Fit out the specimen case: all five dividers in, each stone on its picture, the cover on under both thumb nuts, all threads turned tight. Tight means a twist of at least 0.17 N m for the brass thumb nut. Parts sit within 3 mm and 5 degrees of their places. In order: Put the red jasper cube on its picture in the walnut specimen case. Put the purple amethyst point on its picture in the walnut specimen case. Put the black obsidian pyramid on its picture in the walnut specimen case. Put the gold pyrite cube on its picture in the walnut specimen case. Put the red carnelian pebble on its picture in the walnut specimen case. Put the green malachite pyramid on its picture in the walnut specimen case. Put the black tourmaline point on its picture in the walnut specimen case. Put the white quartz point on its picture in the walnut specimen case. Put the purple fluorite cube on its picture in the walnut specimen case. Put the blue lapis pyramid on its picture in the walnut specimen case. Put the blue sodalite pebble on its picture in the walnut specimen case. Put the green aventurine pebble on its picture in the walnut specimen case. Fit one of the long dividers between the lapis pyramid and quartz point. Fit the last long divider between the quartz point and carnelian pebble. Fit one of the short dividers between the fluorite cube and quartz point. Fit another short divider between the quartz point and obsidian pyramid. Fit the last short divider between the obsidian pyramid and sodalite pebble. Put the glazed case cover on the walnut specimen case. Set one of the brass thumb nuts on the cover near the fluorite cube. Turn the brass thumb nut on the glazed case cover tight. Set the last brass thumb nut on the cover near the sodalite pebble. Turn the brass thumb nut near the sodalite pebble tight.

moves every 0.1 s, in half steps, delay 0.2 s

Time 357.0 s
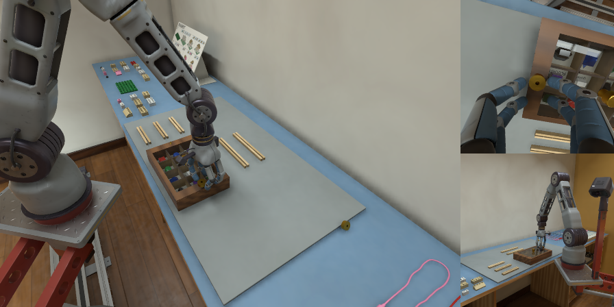C539 R481639393500600500409500542033t518475647i518525647m482525646r482475647e427500382

R493500500501452502500
R498500501500484500500
hold
R500500500
Rt500502500i500498500m500499500r500502500
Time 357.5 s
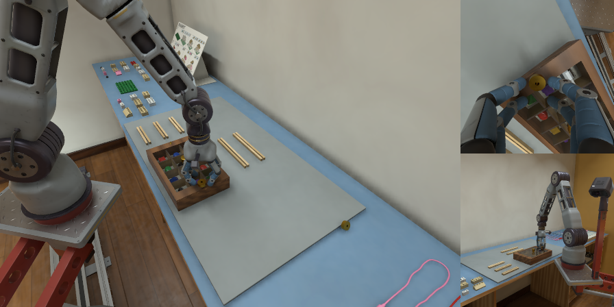C539 R479639394500600500400500504033t518475647i518525647m482525646r482475647e426499382

R500502500500502500500t500506500i500495500m500495500r500505500
R501502502500504500500i500495500m500492500
R501502502500508500500t500506500i500495500m500496500r500505500
R502500499500514500500t500505500i500495500m500496500r500505500
R503500498498532501500t500501500i500499500m500496500r500505500
R508500497498552501500t500504498i500495498m500496499r500503499
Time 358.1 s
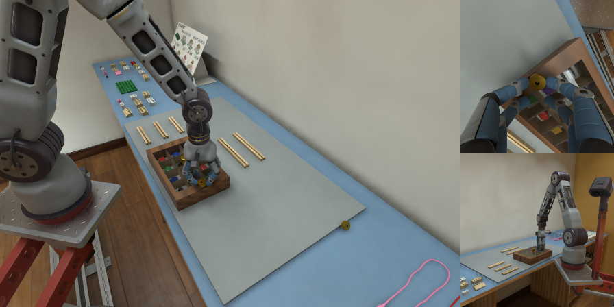C539 R480640394500600500401500511022t518481647i518520647m482519646r482481647e427499382

R511500495500580500500t500508497i500490496m500492497r500508497
R514500492500604500500t500512495i500484494m500488495r500512495
R514500489498614501500
R510500486498616501500t500512495i500484494m500492497r500507497
R507500484499616498500t500512496m500496499
